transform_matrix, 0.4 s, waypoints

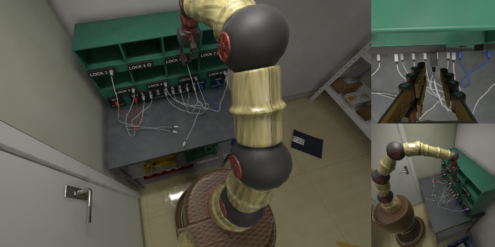R 720 -12 1138, 19 0 -98, 1 -100 0, 25. Base. Camera 45 174 1698, 48 -13 -87, -26 -97 0
matrix: 0.981 0.011 0.191 0.720 0.011 -1.000 -0.003 -0.012 0.191 0.005 -0.981 1.138; gripper: 0.025
base: 0.000 0.000 0.000

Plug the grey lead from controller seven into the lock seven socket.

matrix: 0.925 0.335 0.180 0.665 0.329 -0.942 0.067 0.019 0.192 -0.003 -0.981 1.148
